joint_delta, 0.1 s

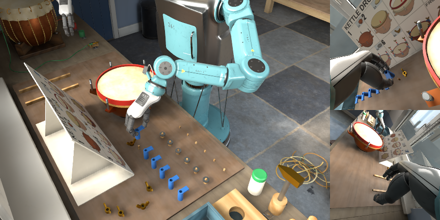R joints 69 72 -35 107 99 -79 -21, 499 -330 212, 0 0 -100, 62 79 0, 60, tips 15 9 124, 21 84 125, 4 84 125. L joints 78 48 -61 100 47 -75 48, 629 257 107, 1 0 -100, -100 -2 -1, 28, tips 15 -26 124, 24 -69 125, 6 -69 125. Torso joints 187. Base. Camera 1046 800 790, -52 -53 -67, -71 71 -1

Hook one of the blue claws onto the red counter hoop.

R498500499499500501499501t500500500i500499500m500500500 L551457490522458343669485t501494499i500503499m500504500 T501 B500500500
